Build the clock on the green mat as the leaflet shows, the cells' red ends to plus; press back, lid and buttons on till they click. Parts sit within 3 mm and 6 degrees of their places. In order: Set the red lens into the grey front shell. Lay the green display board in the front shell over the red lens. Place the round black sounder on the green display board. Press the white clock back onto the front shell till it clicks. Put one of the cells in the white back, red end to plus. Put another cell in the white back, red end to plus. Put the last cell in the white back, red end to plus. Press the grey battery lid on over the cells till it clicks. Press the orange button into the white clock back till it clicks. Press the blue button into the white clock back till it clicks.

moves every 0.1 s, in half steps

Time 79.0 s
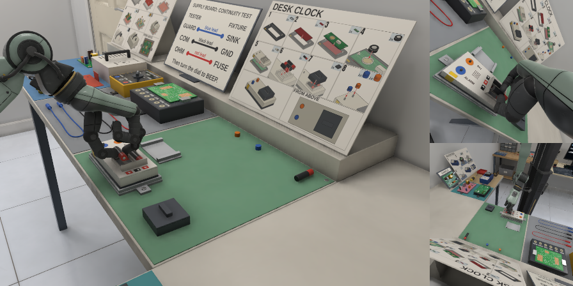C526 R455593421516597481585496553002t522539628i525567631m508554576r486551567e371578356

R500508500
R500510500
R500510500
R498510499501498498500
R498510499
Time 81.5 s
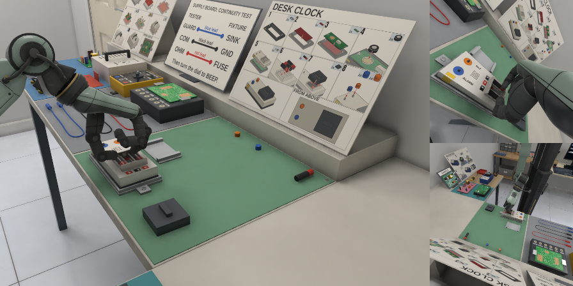C526 R456594421516597481586495551013t522534629i523579631m508553589r487548579e371578357

R547492500503520502500
R561494500503528502500
R572496502503534502500
R578498503504536500500
R579500502504534500500
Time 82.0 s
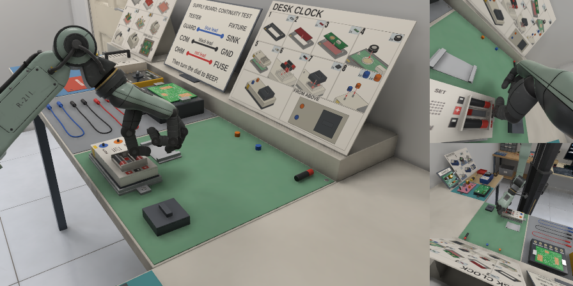C526 R475593422508598482597496523015t522533629i523580631m508553589r487548580e384579370

R578500499504534500500
R577498500506536499500
R579498502506536499500
R579498502506536499500
R579498502505536496500
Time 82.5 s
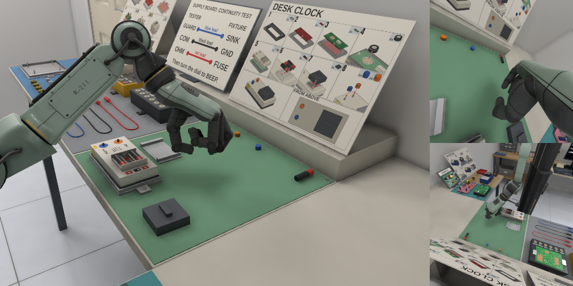C526 R495593422502599485600497491015t522533629i523580631m508553589r487548580e402576384

R577500500505536496500
R577500500507536497500
R577500500507536497500
R577498500505536496500
R577498500505534496500
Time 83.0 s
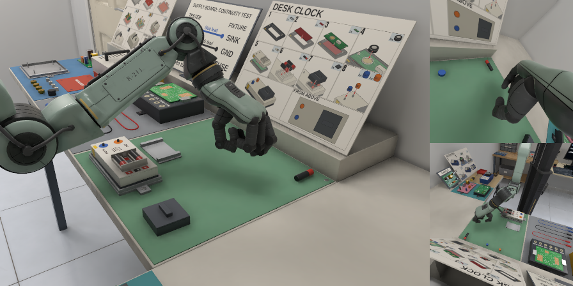C526 R519593423500600491589496454015t522533629i523580631m508553589r487548580e421569394

R577500500503534495500
R576500502503536495500
R573502503505534496500
R572506502506532494500
R563512501503528495500
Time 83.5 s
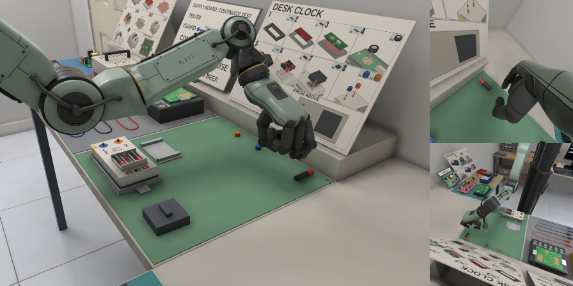C526 R540594423500600495569496428015t522533629i523580631m508553589r487548580e440555402

R553520502503524495500
R547526500503522495500
R538530500500518496500
R528528501500512496500
R513520501501506498500
